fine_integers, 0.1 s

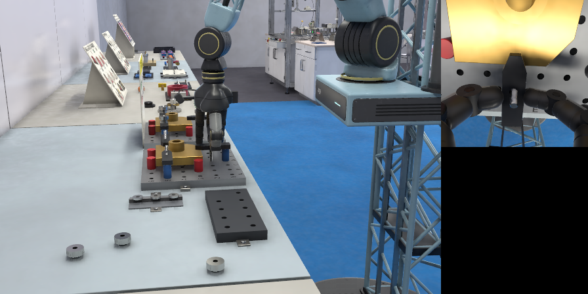R 491 86 59, 1 0 -100, 9 -100 0, 21, tips 0 -25 157, 30 95 176, 0 20 160, -30 100 175. Base. Camera 522 1415 427, -4 -96 -27, -100 4 -1
49100,8620,5911,31384,1376,180,2110,0,-2481,15736,3034,9498,17641,0,1959,15981,-3034,9960,17479,0,0,0

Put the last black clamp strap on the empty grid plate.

49118,8612,5952,31387,1370,182,2412,0,-2644,15667,3034,9567,17582,0,2161,15920,-3034,9946,17488,4,0,-4
